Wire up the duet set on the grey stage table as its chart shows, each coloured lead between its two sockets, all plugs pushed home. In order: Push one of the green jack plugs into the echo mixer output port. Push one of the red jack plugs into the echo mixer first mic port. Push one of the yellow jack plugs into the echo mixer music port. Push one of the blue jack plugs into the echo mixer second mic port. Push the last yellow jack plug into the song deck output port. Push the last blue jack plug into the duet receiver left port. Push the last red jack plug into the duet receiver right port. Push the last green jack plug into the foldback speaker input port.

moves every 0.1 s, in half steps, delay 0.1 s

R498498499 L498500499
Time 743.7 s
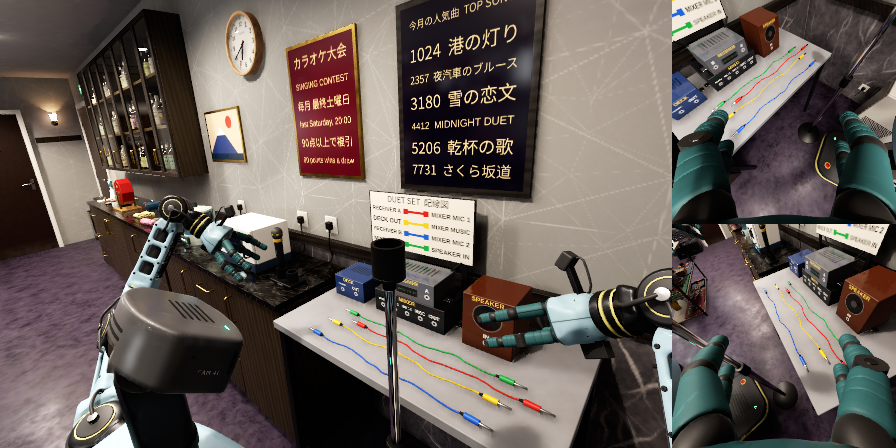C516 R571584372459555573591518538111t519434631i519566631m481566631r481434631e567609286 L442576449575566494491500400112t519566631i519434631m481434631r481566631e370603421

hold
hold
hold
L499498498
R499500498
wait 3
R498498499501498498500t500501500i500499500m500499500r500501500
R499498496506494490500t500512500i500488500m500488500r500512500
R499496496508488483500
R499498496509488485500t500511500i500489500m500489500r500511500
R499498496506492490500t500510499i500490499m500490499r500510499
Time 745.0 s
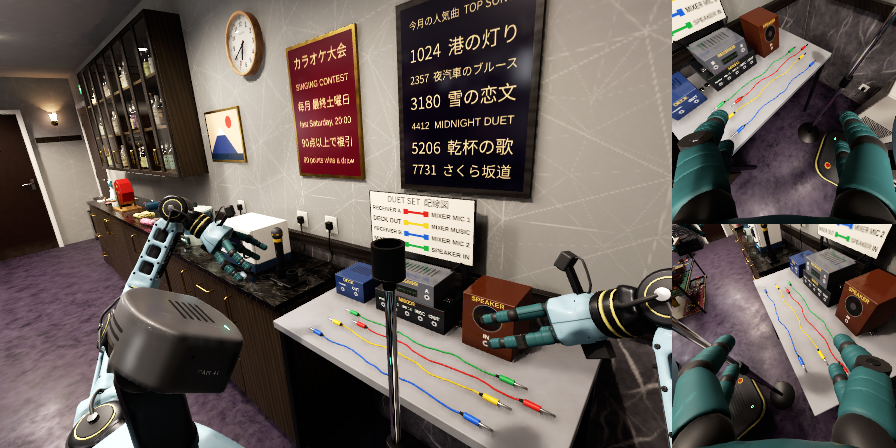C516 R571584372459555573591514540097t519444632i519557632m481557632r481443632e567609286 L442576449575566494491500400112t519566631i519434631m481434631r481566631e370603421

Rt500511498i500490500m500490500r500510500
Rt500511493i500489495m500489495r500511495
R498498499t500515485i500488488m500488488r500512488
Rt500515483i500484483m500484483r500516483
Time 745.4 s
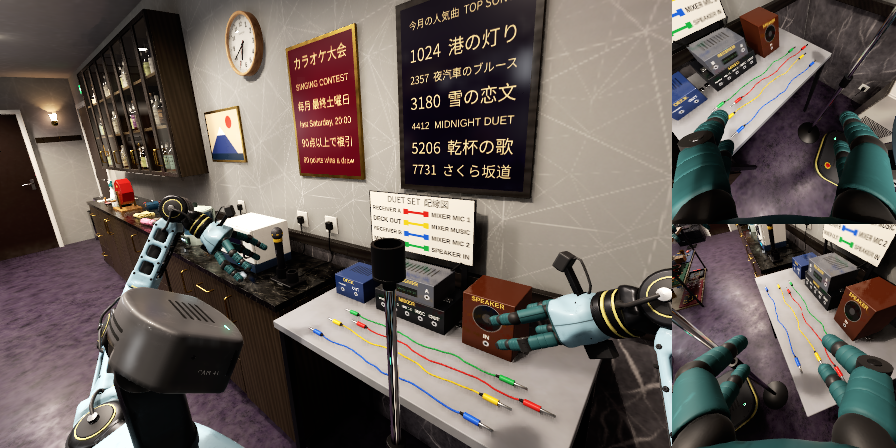C516 R571584371459555573590509544073t519457629i519546631m481546631r481454631e567609286 L442576449575566494491500400112t519566631i519434631m481434631r481566631e370603421

Rt500512487i500486484m500486484r500514484
Rt500503499i500491497m500491497r500509497
R498498499t500502498i500497496m500497496r500503496
R497496497t500505497i500493497m500493497r500507497
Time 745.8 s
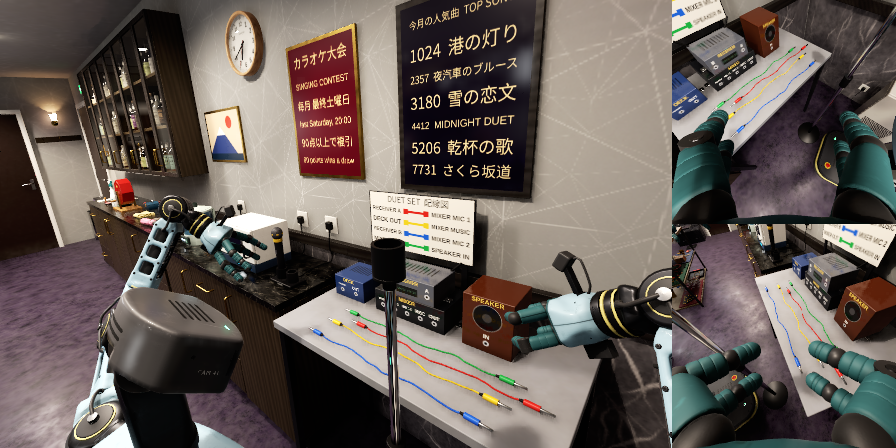C516 R571584371459555573590509544041t519472613i519529615m481529615r481471615e567609287 L442576449575566494491500400112t519566631i519434631m481434631r481566631e370603421

Rt500514492i500482490m500482490r500518490
Rt500502499i500497498m500497498r500503498
Rt500495501i500505499m500505499r500495499
R498500499
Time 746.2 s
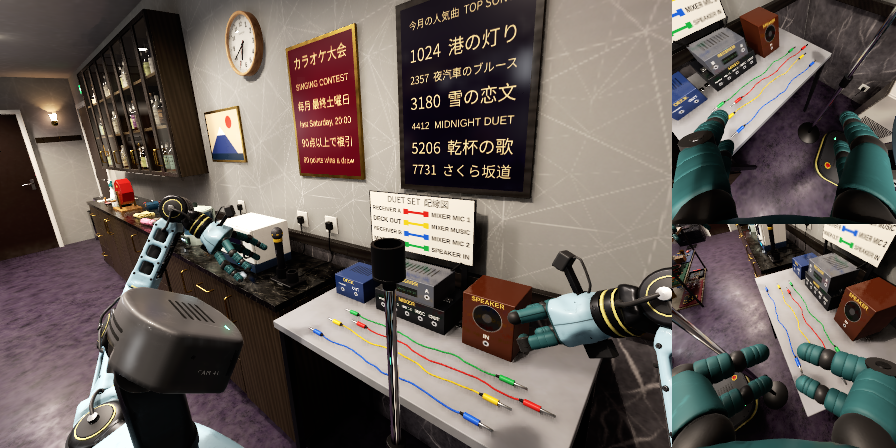C516 R571583371459555573590509544021t519481609i519518610m481518610r481482610e567609287 L442576449575566494491500400112t519566631i519434631m481434631r481566631e370603421

hold
hold
R498498499 L498498499
R498492499e501492502 L498492499e500494500
R498484499e501484502 L498484499e500486500
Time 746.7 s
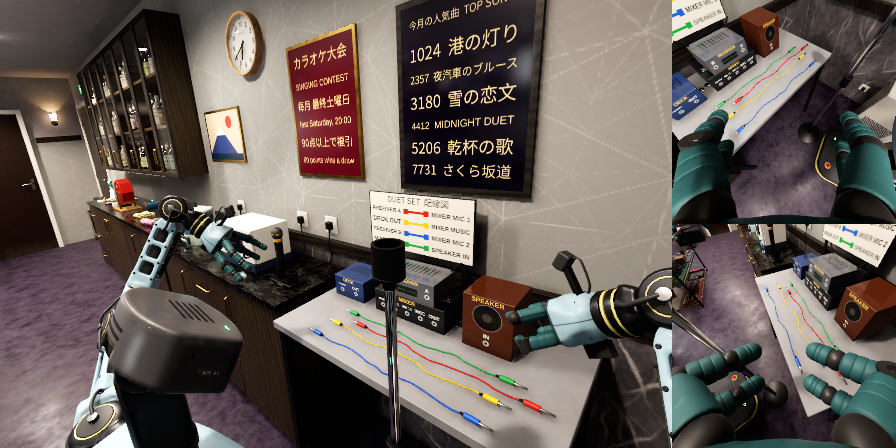C516 R571583371459555573590509544038t519473611i519527611m481527611r481473611e567609286 L442576449575566494491500400112t519566631i519434631m481434631r481566631e370603421

R499474498e501474502 L498474499e500476500
R499464498e500466500 L498466499e500466500
R499454498e501456502 L499456498e500456500
R498446499e500446500 L499446498e500448500
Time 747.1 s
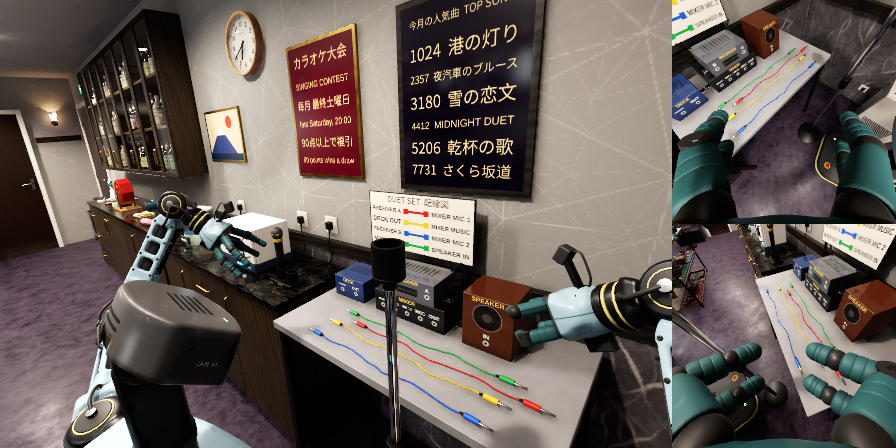C516 R571580371459555573590509544038t519473611i519527611m481527611r481473611e567606287 L442573449575566494491500400112t519566631i519434631m481434631r481566631e370600421

R498438499e501440502 L499438496e502440501
R498430499e502434506 L497430497e504434501
R498424499e501432510 L498424499e509430502
R498428499e501434510 L498428499e507432502
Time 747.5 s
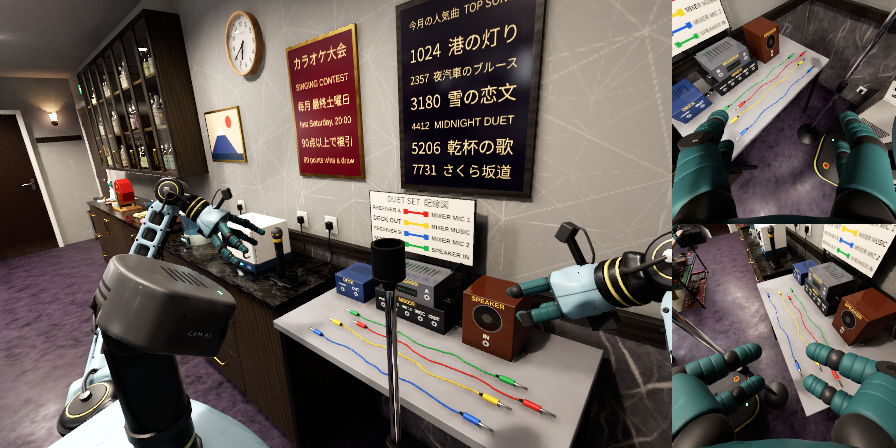C516 R571571371459555573590509544038t519473611i519527611m481527611r481473611e567597287 L442564449575566494491500400112t519566631i519434631m481434631r481566631e370591421

R498430499e502436506 L499430498e506434500
R498436499e501438504 L498436499e502438501
R499436498e501438502 L498438499e500438500
R499436498e501438502 L498438499e500438500
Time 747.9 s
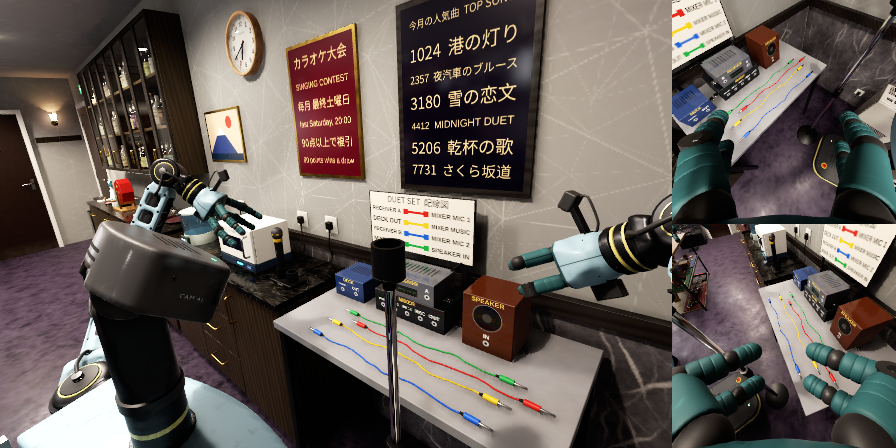C516 R571560371459555573590509544038t519473611i519527611m481527611r481473611e567587288 L442553449575566494491500400112t519566631i519434631m481434631r481566631e371580421

R499436498e501438502 L498438499e500438500
R498436499e501438502 L498436499e502436501
R498434499e501436502 L498434499e502436501
R498434499e501436502 L499434498e502434501
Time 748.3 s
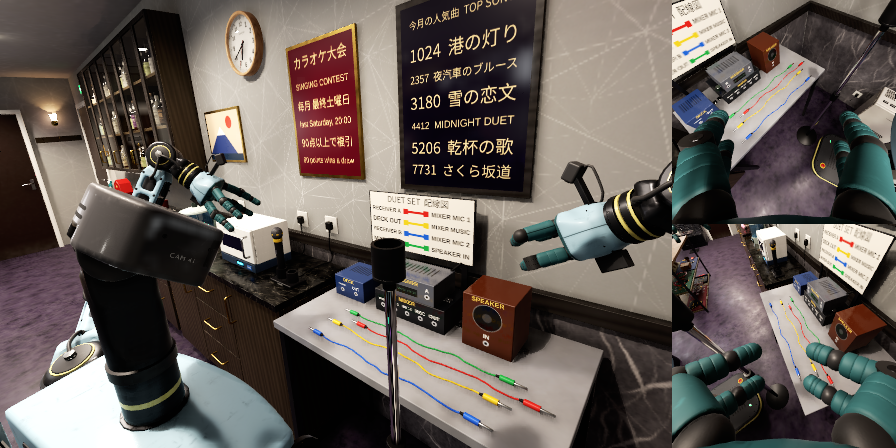C516 R571551371459555573590509544038t519473611i519527611m481527611r481473611e567578288 L442544449575566494491500400112t519566631i519434631m481434631r481566631e371571421

R497436497e500436500 L499436498e500436500
R497436497e500436500 L499436498e500436500
R497436497e500436500 L497436497e500436500
R498438499e501438502 L497436497e500438500
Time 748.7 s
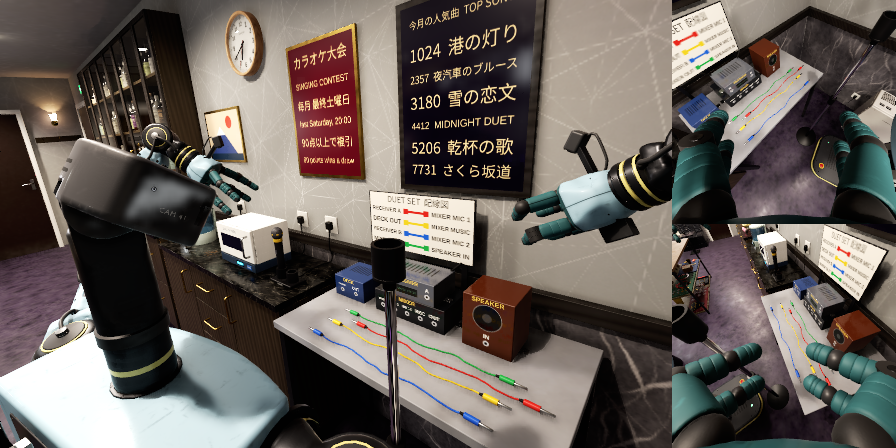C516 R571542371459555573590509544038t519473611i519527611m481527611r481473611e567568288 L442535449575566494491500400112t519566631i519434631m481434631r481566631e371561421

R498436499e501438502 L498436499e502438499
R499438498e501440502 L498438499e502440501
R499438498e501438502 L498438499e502440501
R499438498e501438502 L498438499e501440502
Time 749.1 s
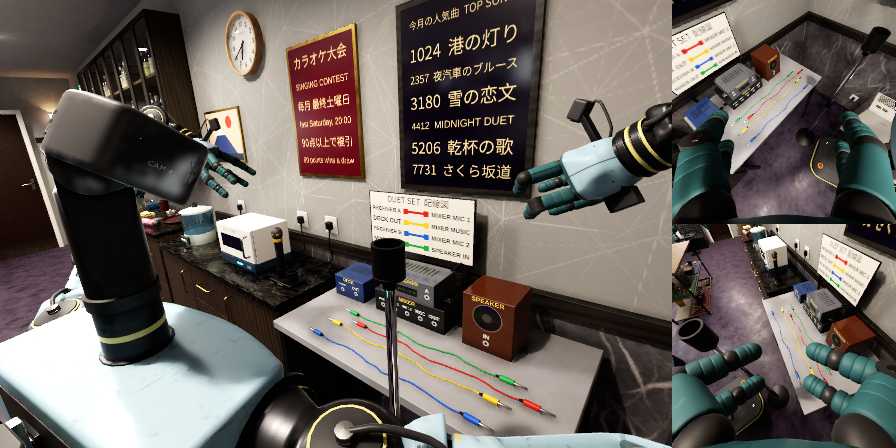C516 R571531371459555573590509544038t519473611i519527611m481527611r481473611e567558288 L442524449575566494491500400112t519566631i519434631m481434631r481566631e371551421

R498436499e500436500 L498438499e500438500
R498436499e501438502 L498438499e500438500
R498434499e501436502 L497436497e502436499
R498440499e501440502 L497440497e502440499
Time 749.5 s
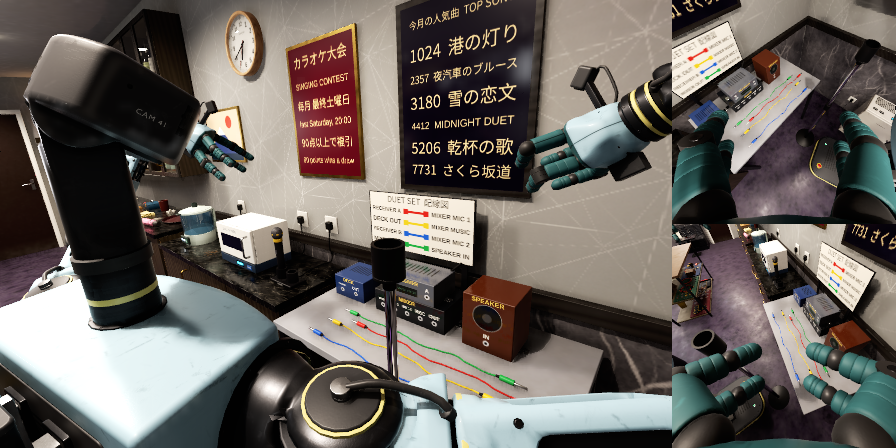C516 R571522371459555573590509544038t519473611i519527611m481527611r481473611e567549288 L442515449575566494491500400112t519566631i519434631m481434631r481566631e371542421

R498446499e501446502 L499444496e502446499
R497448497e501450502 L499448498e502448501
R497446497e501448502 L499446498e502448501
R497444497e501446502 L498444499e502446501
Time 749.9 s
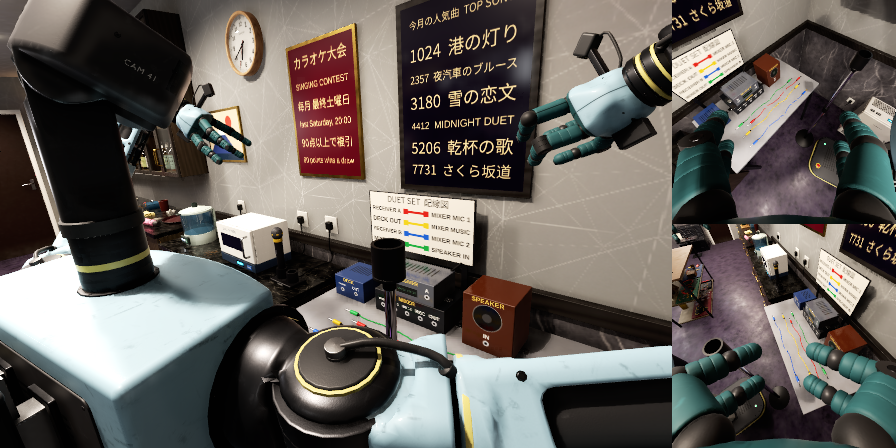C516 R571513371459555573590509544038t519473611i519527611m481527611r481473611e567540288 L442506449575566494491500400112t519566631i519434631m481434631r481566631e371533421

R498442499e501444502 L498442499e502444501
R498442499e501442502 L497442497e500442500
R498442499e501442502 L497442497e500442500
R498444499e500444500 L498446499e498444501
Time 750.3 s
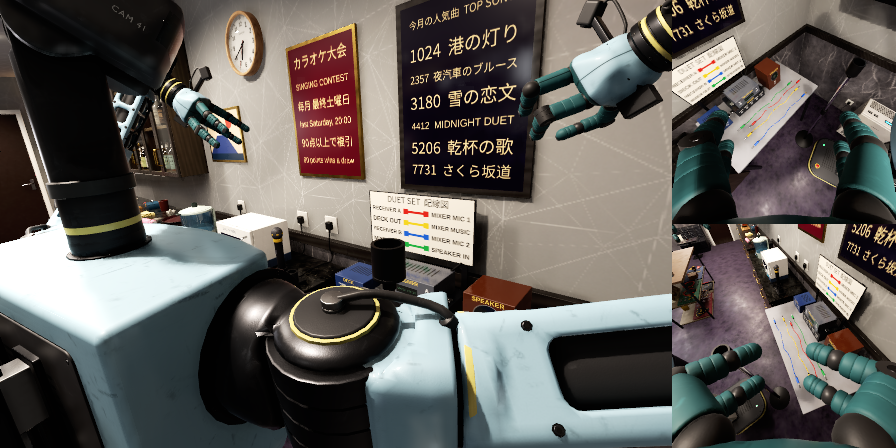C516 R571505371459555573590509544038t519473611i519527611m481527611r481473611e567532288 L442498449575566494491500400112t519566631i519434631m481434631r481566631e371525421

R497450497e498444494 L498452499e494448500
R497460497e498452492 L498460499e494456500
R499470498e498464494 L497470497e496468499
R499480498 L497480497
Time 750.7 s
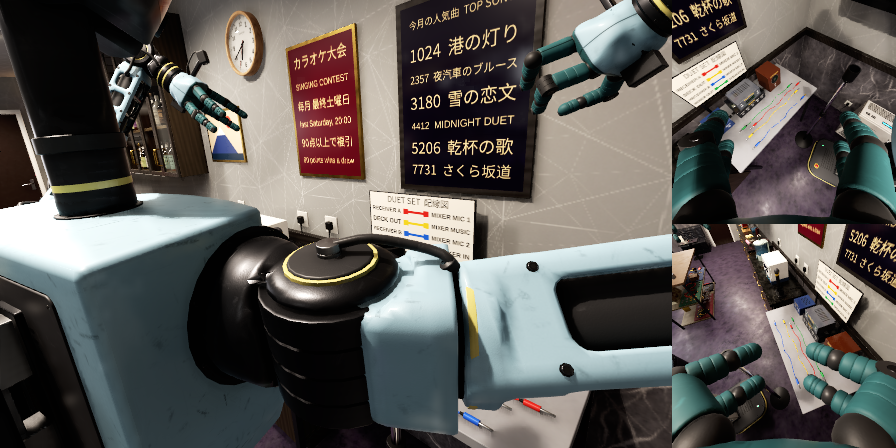C516 R571497371459555573590509544038t519473611i519527611m481527611r481473611e567523287 L442490449575566494491500400112t519566631i519434631m481434631r481566631e370517421

hold
L499494498
hold
hold
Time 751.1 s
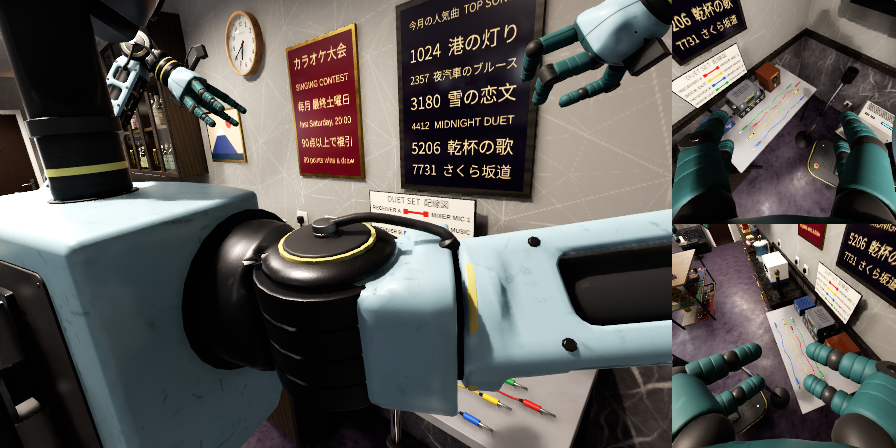C516 R571495371459555573590509544038t519473611i519527611m481527611r481473611e567520286 L442488449575566494491500400112t519566631i519434631m481434631r481566631e370514421

hold
B500501500
B500507501
B499519503
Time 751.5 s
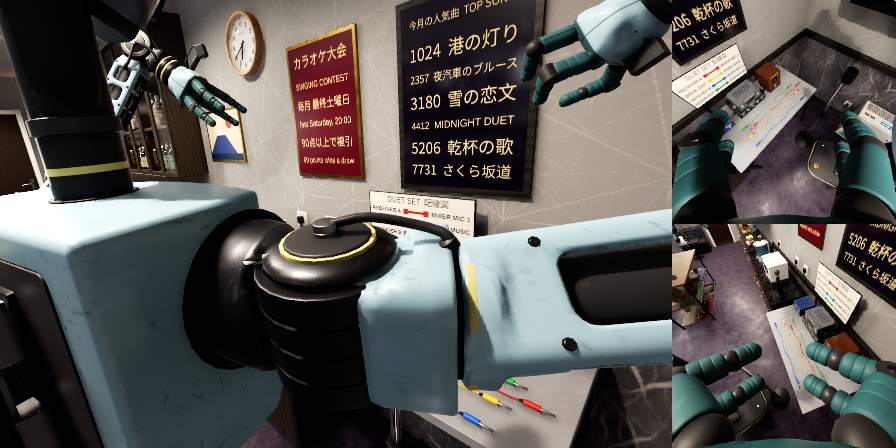C516 R571495371459555573590509544038t519473611i519527611m481527611r481473611e567520286 L442488449575566494491500400112t519566631i519434631m481434631r481566631e370514421

B498533505
B497545507
B497554509
B497559510
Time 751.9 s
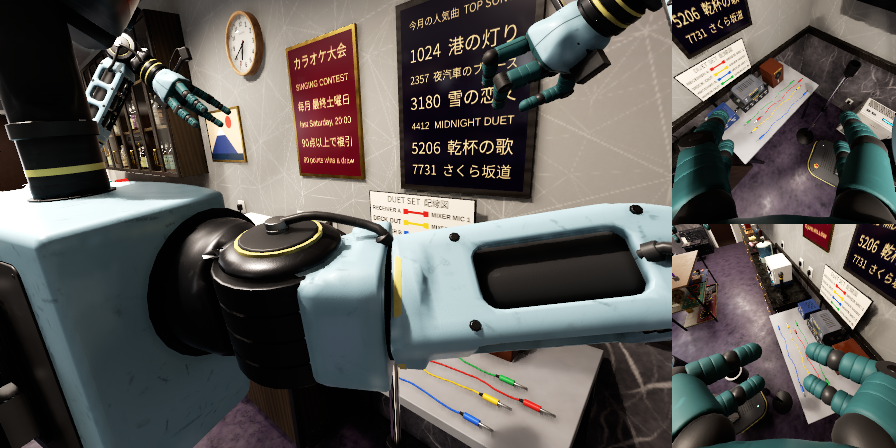C516 R558495380458555572589509545038t519473611i519527611m481527611r481473611e556520294 L428488455575566495493500400112t519566631i519434631m481434631r481566631e358515425

B497559509
B497554508
B497547507
B497536506
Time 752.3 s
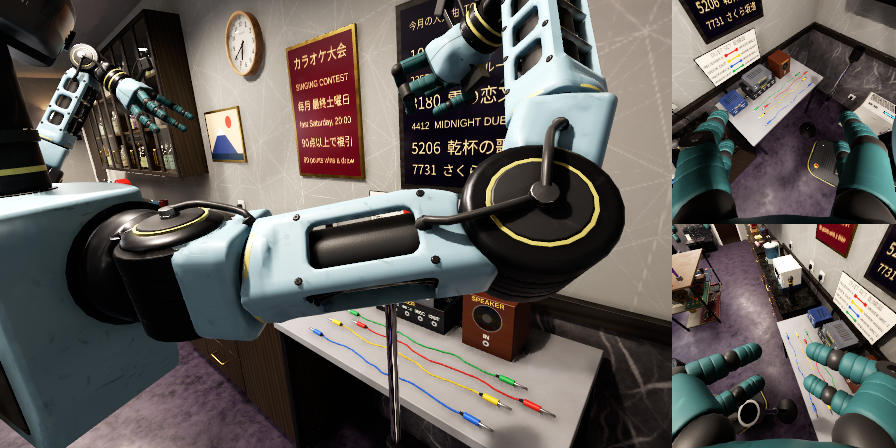C516 R533494395456556571588509547038t519473611i519527611m481527611r481473611e536520308 L401488467575566497496500400112t519566631i519434631m481434631r481566631e334514434

B498523504
B500510502
B504503501
B511501501
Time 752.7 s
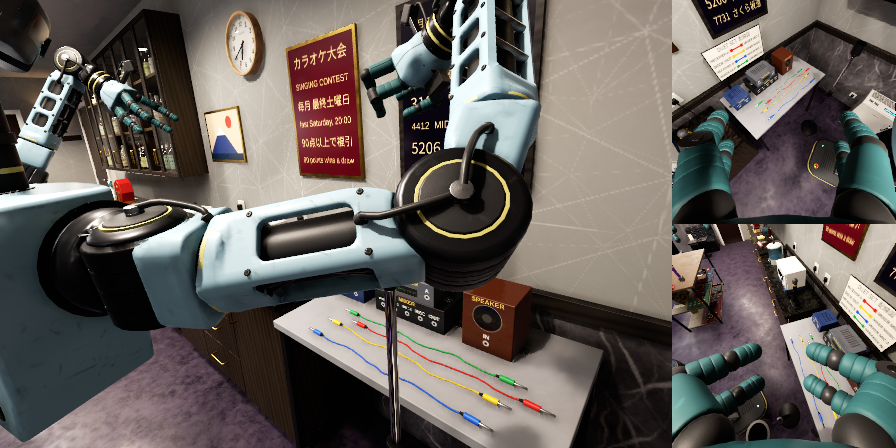C516 R524494399456556570587508548038t519473611i519527611m481527611r481473611e526520314 L392488470575566498497500400112t519566631i519434631m481434631r481566631e323514438

B518503501
B525505501
B531506502
B538507503
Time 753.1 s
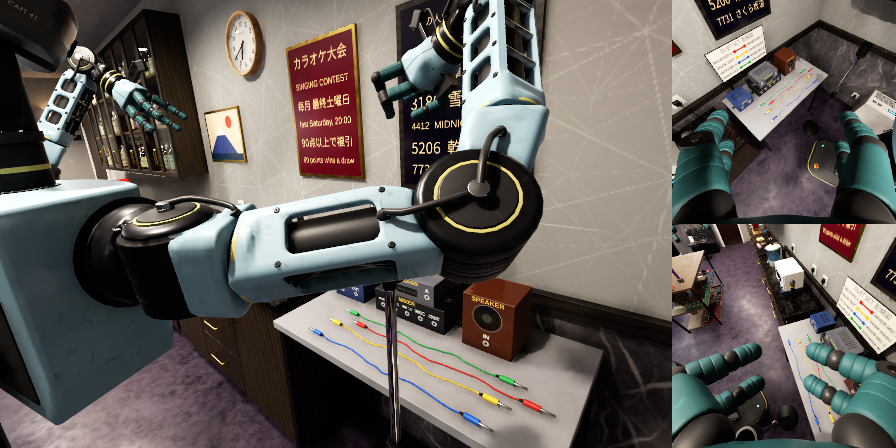C516 R529495406455555570587509548038t519473611i519527611m481527611r481473611e528520321 L396487477575566498497501400112t519566631i519434631m481434631r481566631e325514444

B543509503
B548510503
B551510503
B555510503
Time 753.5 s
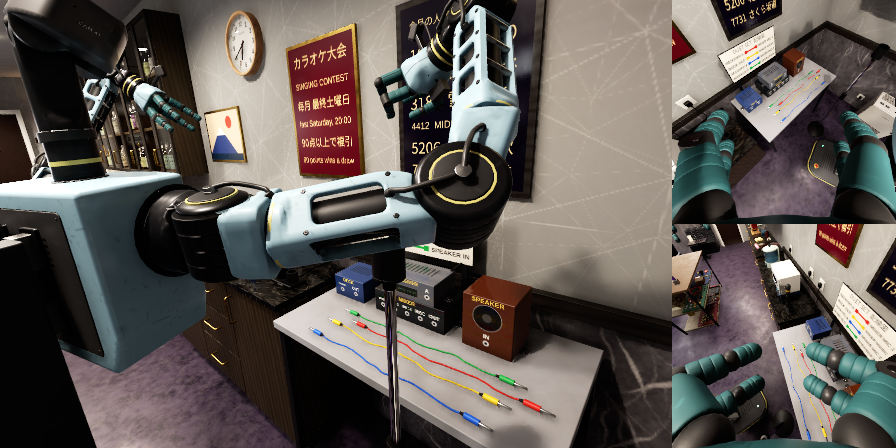C516 R533495426455555570587509549038t519473611i519527611m481527611r481473611e533520339 L399488495575566499498500400112t519566631i519434631m481434631r481566631e329514461

B557511504
B559512504
B559512504
R495498497 B559512504
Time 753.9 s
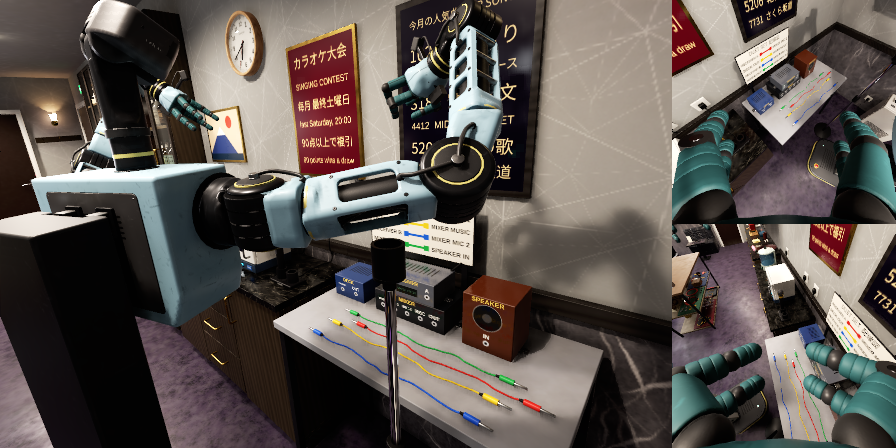C516 R539495451454555569586509550038t519473611i519527611m481527611r481473611e540520363 L405488519575566499499500400112t519566631i519434631m481434631r481566631e334514483

B557512504
B555511504
B552510503
B548509503
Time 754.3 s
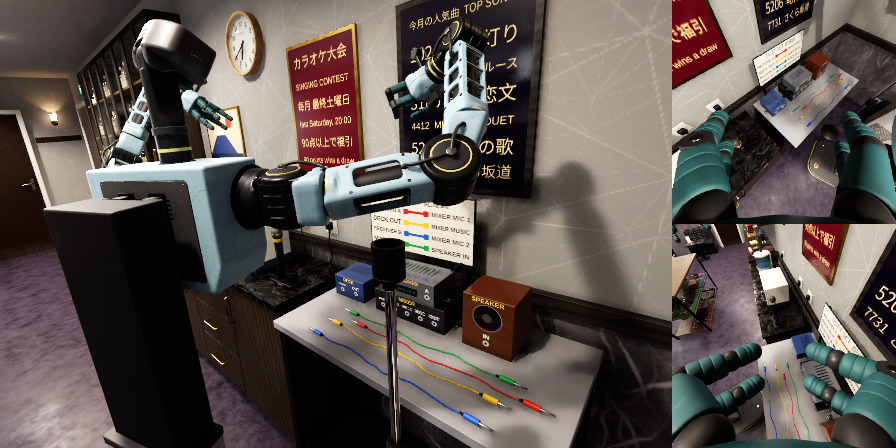C516 R544495476453555569585509551038t519473611i519527611m481527611r481473611e546520388 L409488542575566500500500400112t519566631i519434631m481434631r481566631e339514506

B543509503
B538508503
B532507502
B526505501
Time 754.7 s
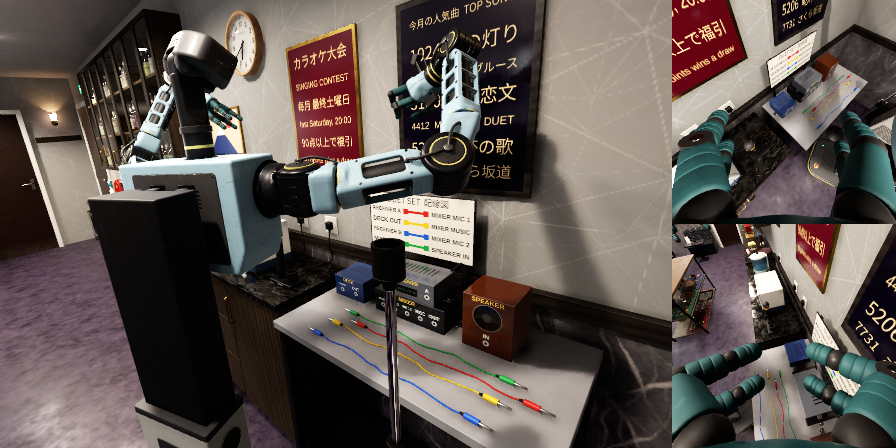C516 R548495495453555568585509552038t519473611i519527611m481527611r481473611e551520407 L412488560575566501501500400112t519566631i519434631m481434631r481566631e343514523

B519503501
B512502501
hold
hold
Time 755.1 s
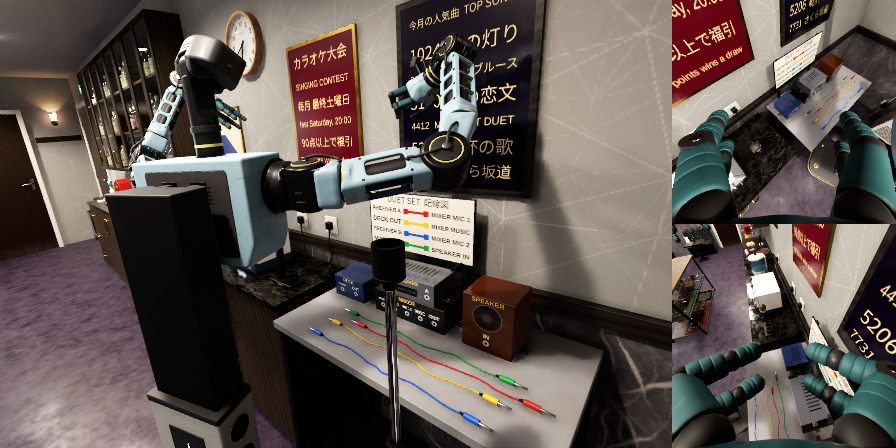C516 R549495502452555568585509552038t519473611i519527611m481527611r481473611e553520416 L414488567575566501501500400112t519566631i519434631m481434631r481566631e344514531

hold
hold
hold
hold
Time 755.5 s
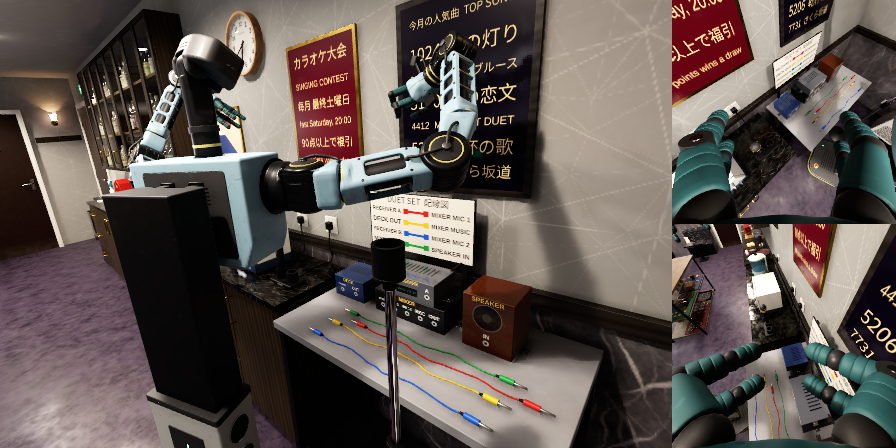C516 R549494501452555568585509552038t519473611i519527611m481527611r481473611e553520416 L413487565575566501501501400112t519566631i519434631m481434631r481566631e344514531

hold
hold
hold
R497498497
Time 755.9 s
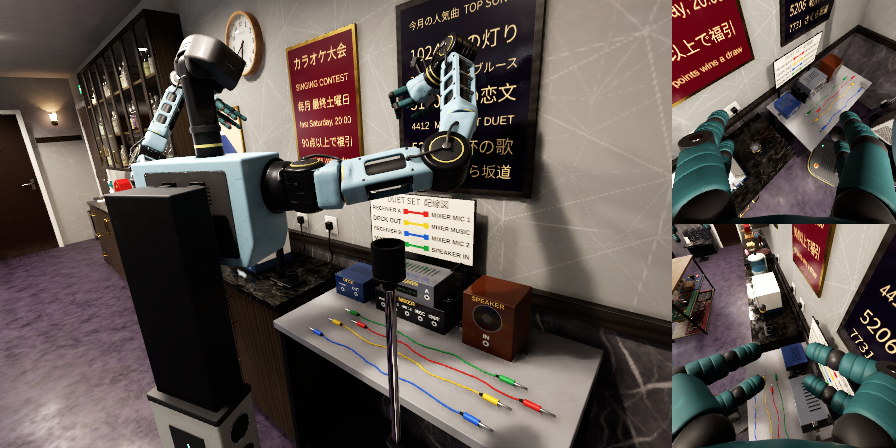C516 R549495502452555568585509552038t519473611i519527611m481527611r481473611e553520417 L414488566575566501501500400112t519566631i519434631m481434631r481566631e345514531

R491500504501498502500
R476506521502492508500
R451512542504484515500
R422520564507476527500
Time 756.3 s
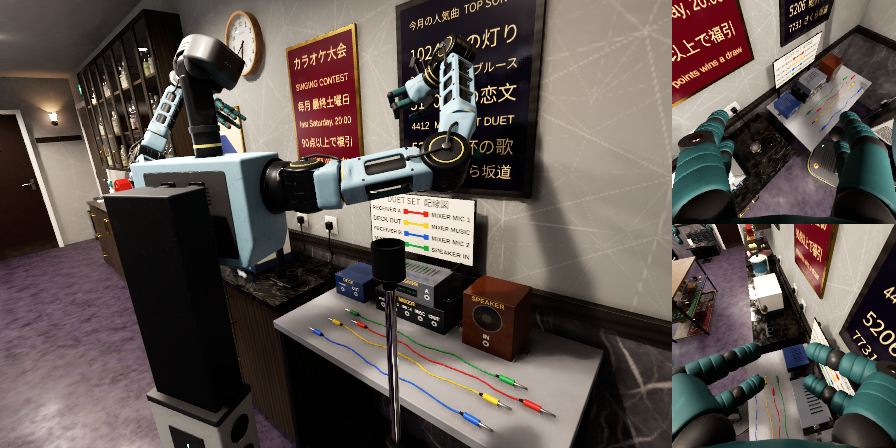C516 R547495503450554568584510554038t519473611i519527611m481527611r481473611e553521417 L414488566575566501501500400112t519566631i519434631m481434631r481566631e345514531

R391526582510470539500
R366532595510464555500
R344538601507462575500
R334540601502464595500
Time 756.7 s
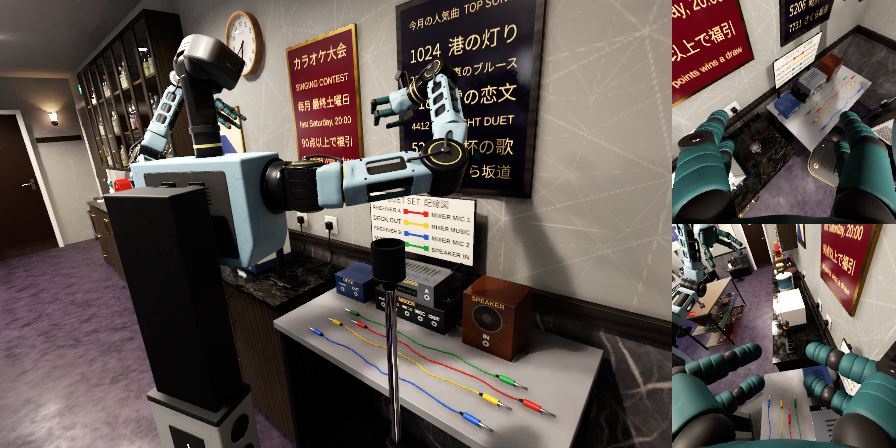C516 R534498514434542562573521565038t519473611i519527611m481527611r481473611e554524423 L414488566575566501501500400112t519566631i519434631m481434631r481566631e345514531

R337540596495470615500
R353544592483478633500
R376552588468488647500
R408572590448498656500
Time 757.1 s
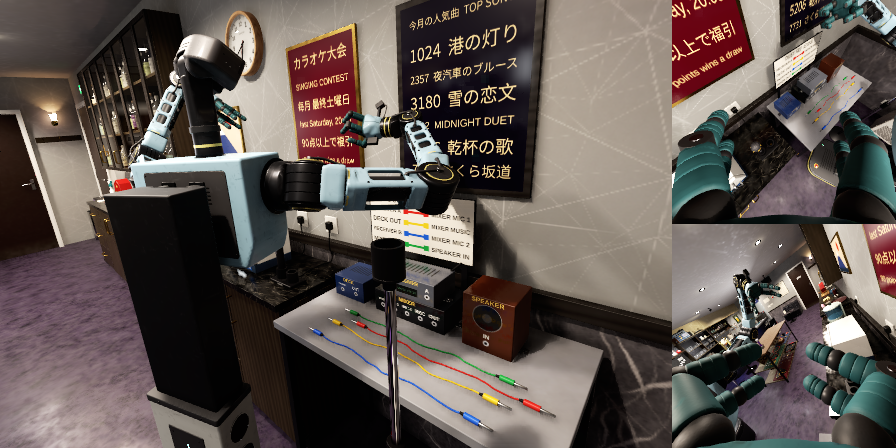C516 R508503529412501547540553575038t519473611i519527611m481527611r481473611e553536434 L413488566575566501501500400112t519566631i519434631m481434631r481566631e345514531

R437604591427506662500
R457646590406510661500
R463692580386510656500e390674473
R454734560373504647500e377658449
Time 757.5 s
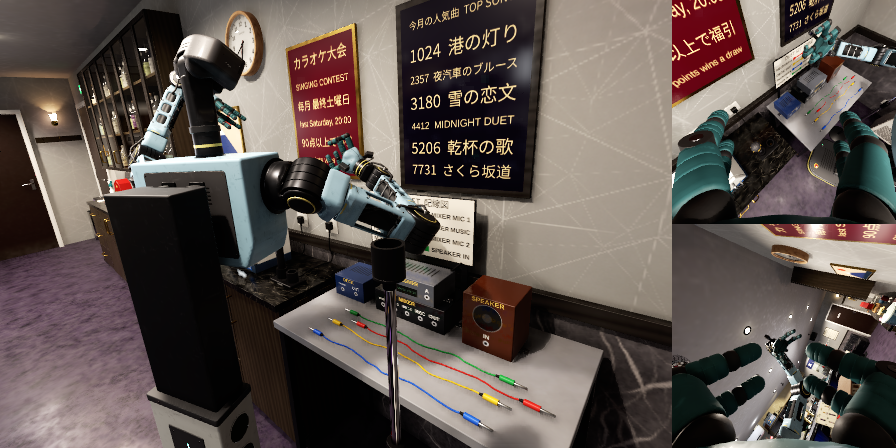C516 R496518546439448560472585545038t519473611i519527611m481527611r481473611e543561439 L413488566575566501501500400112t519566631i519434631m481434631r481566631e345514531

R429760529366496636500e368638429
R400766491366486626500
R372750455371476616500e355596406
R352718423383468605500e359572403
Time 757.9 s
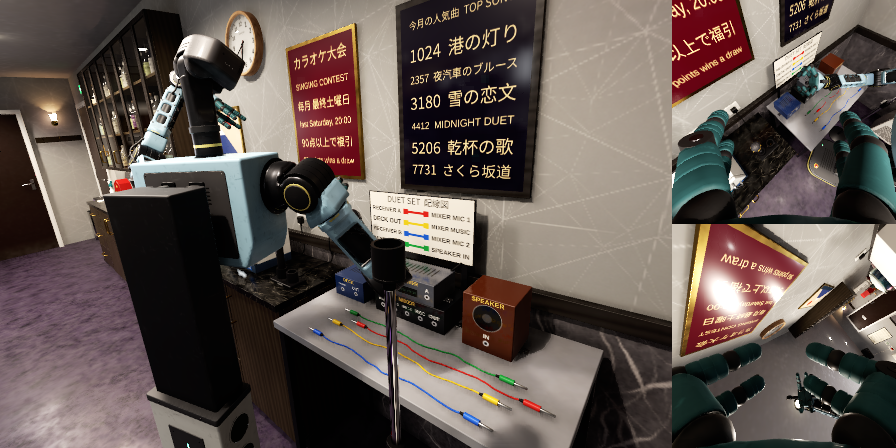C516 R486557552470469590417555491038t519473611i519527611m481527611r481473611e525584430 L413488566575566501501500400112t519566631i519434631m481434631r481566631e345514531

R345672404399462595500e367550404
R350626394415460584500e382530413
R366584399432462574500e397514424
R389552409448466561500e418504439
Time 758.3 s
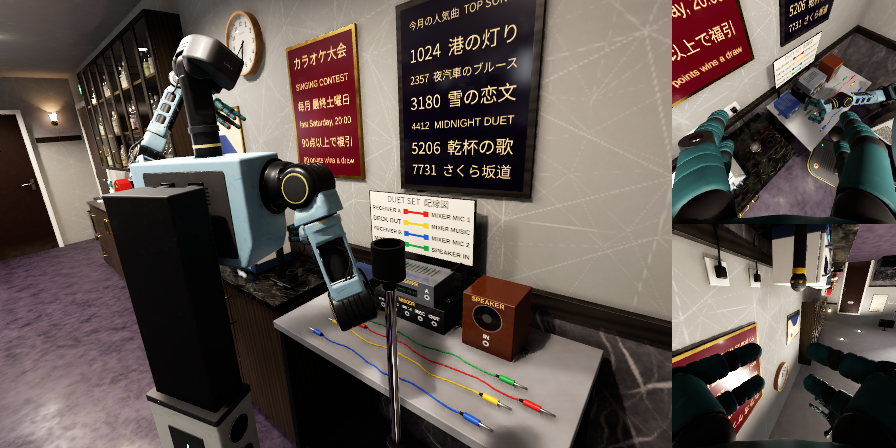C516 R463585538460503592408495460038t519473611i519527611m481527611r481473611e504594415 L413488566575566501501500400112t519566631i519434631m481434631r481566631e345514531

R415528427463472547500e438500454
R443514447476480533500e459498469
R467504469
hold
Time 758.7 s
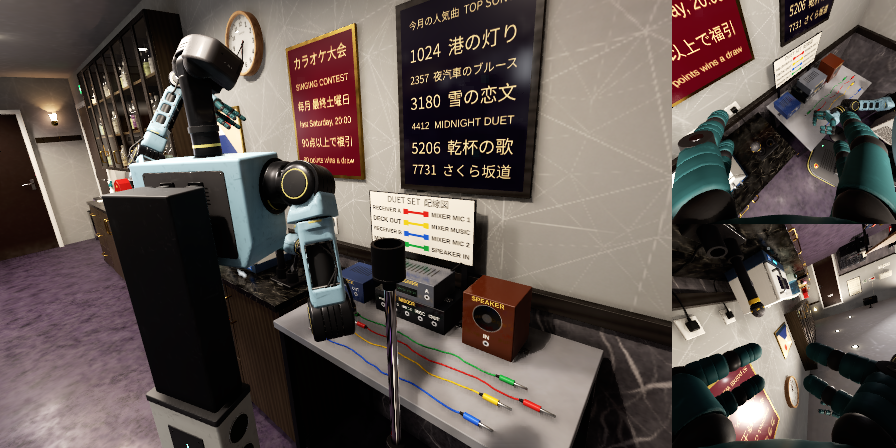C516 R450590527446509584420463453038t519473611i519527611m481527611r481473611e492594406 L413488566575566501501500400112t519566631i519434631m481434631r481566631e345514532

R496500493
hold
hold
hold
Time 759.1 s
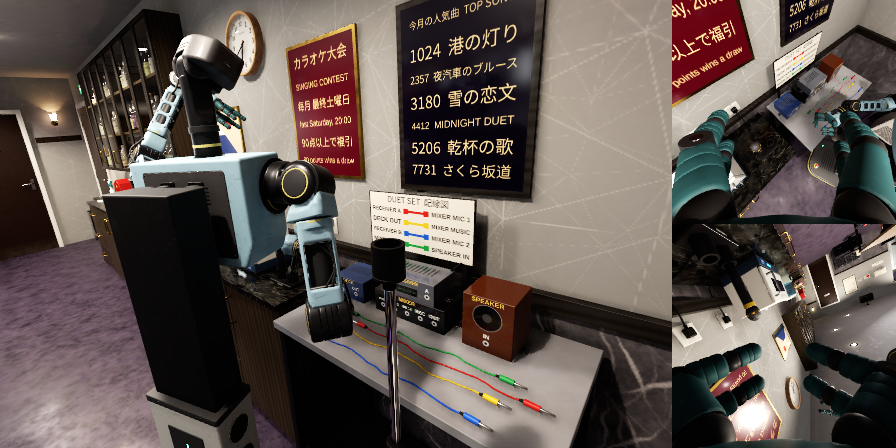C516 R449590526445509583422461452038t519473611i519527611m481527611r481473611e491594405 L413488566575566501501500400112t519566631i519434631m481434631r481566631e345514532

hold
hold
R503498497
hold
hold
R503500497
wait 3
R501500498499500498500
R504520501497496488500e500502508
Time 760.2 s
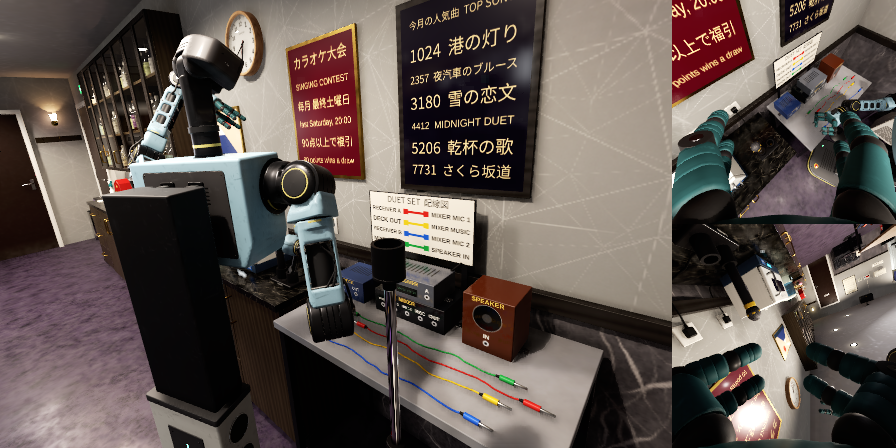C516 R449590526445509583422461452038t519473611i519527611m481527611r481473611e491594405 L413488566575566501501500400112t519566631i519434631m481434631r481566631e345514531

R514560507491490467500e504506522
R535620516479480437500e509508541
R573680518465472406500e514512562
R626724508446466382500e517510580
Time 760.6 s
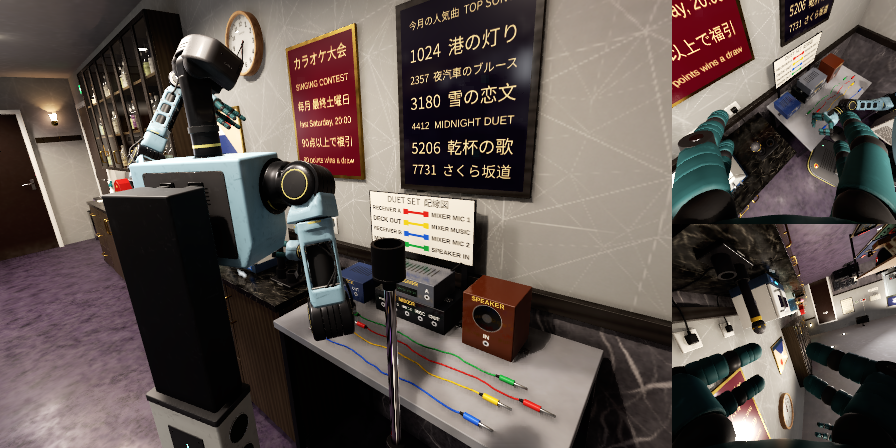C516 R451601527443524578418474449038t519473611i519527611m481527611r481473611e492594407 L413488566575566501501500400112t519566631i519434631m481434631r481566631e345514532

R680740486425464373500e520508594
R724722456407466375500e521504602
R743678426396472389500e521498602
R730620409395482408500e519494596
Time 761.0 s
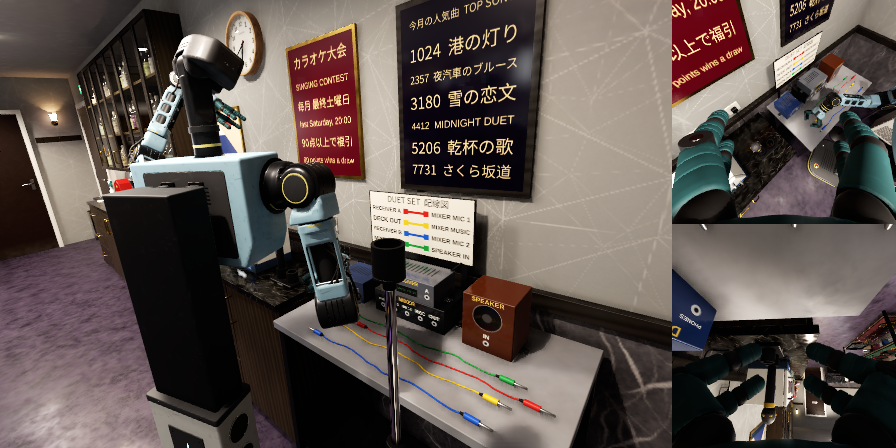C516 R473634527459573555422504438038t519473611i519527611m481527611r481473611e495596420 L413488566575566501501500400112t519566631i519434631m481434631r481566631e345514531

R689566407407490429500e515492581
R632530426430496452500e510492561
R574508452457500472500
R535500474
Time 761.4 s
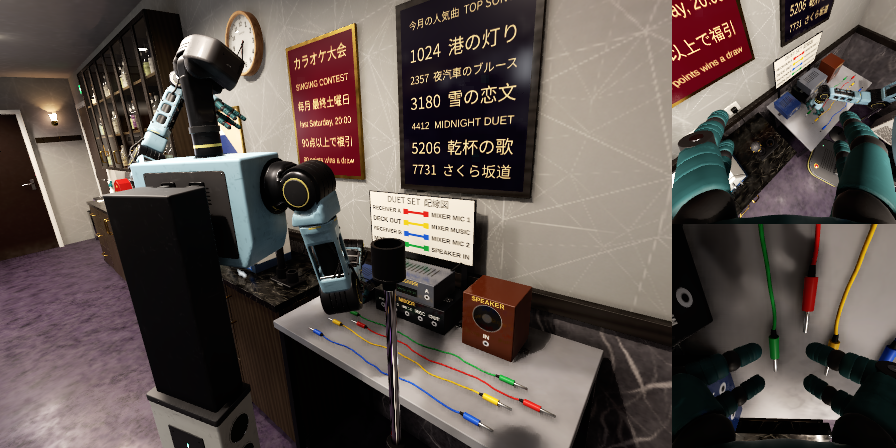C516 R505651513494599510430502429038t519473611i519527611m481527611r481473611e498595432 L413488566575566501501500400112t519566631i519434631m481434631r481566631e345514531

hold
hold
R501500498498500499500
R502500499
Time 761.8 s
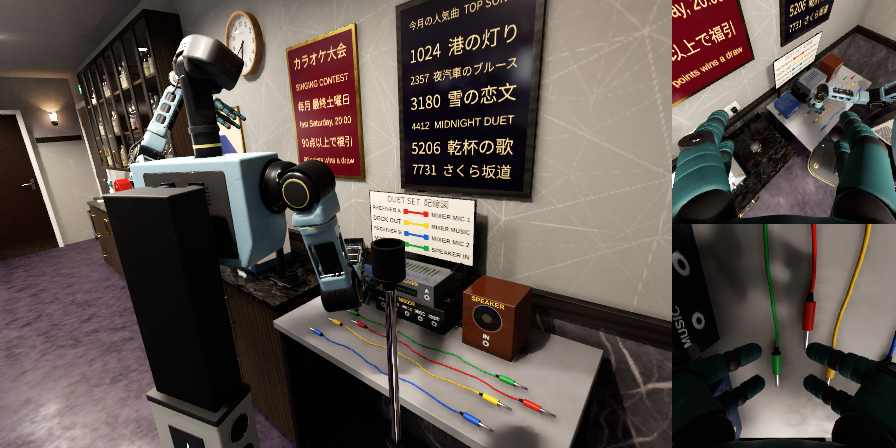C516 R509651510500600500429500429038t519473611i519527611m481527611r481473611e498595434 L413488566575566501501500400112t519566631i519434631m481434631r481566631e345514531

Rt500502498i500498498m500498498r500502498
R505514503t500503498i500497498m500497498r500503498
R507532511t500503498i500497498m500497498r500503498
R509552512t500504499i500496499m500496499r500504499
